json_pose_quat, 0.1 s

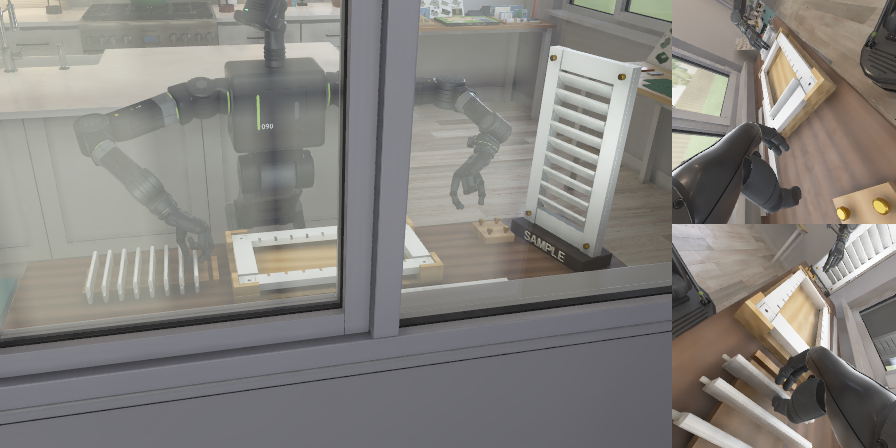R 452 -302 835, 20 -1 -98, 5 100 0, 14, tips 15 33 125, 24 62 125, 6 61 125, -10 40 66, -21 39 59. L 463 458 907, 42 5 -91, -12 99 0, 53, tips 15 -13 124, 24 -81 126, 6 -81 125, -10 -40 66, -22 -39 59. Base. Camera 1936 -357 1653, -86 25 -45, 27 96 1
{"right": {"position": [0.452, -0.302, 0.835], "rotation": [0.102, 0.026, 0.994, -0.003], "gripper": 0.014, "thumb": [0.015, 0.033, 0.125], "index": [0.024, 0.062, 0.125], "middle": [0.006, 0.061, 0.125], "ring": [-0.010, 0.040, 0.066], "little": [-0.021, 0.039, 0.059]}, "left": {"position": [0.463, 0.458, 0.907], "rotation": [0.214, -0.060, 0.975, 0.012], "gripper": 0.053, "thumb": [0.015, -0.013, 0.124], "index": [0.024, -0.081, 0.126], "middle": [0.006, -0.081, 0.125], "ring": [-0.010, -0.040, 0.066], "little": [-0.022, -0.039, 0.059]}, "base": [0.000, 0.000, 0.000]}

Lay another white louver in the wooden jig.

{"right": {"position": [0.452, -0.302, 0.828], "rotation": [0.103, 0.026, 0.994, -0.003], "gripper": 0.005, "thumb": [0.015, 0.038, 0.125], "index": [0.024, 0.058, 0.125], "middle": [0.006, 0.056, 0.125], "little": [-0.022, 0.039, 0.060]}, "left": {"position": [0.462, 0.458, 0.907], "gripper": 0.054, "index": [0.024, -0.080, 0.125], "middle": [0.006, -0.081, 0.126], "ring": [-0.010, -0.039, 0.066], "little": [-0.021, -0.039, 0.059]}}
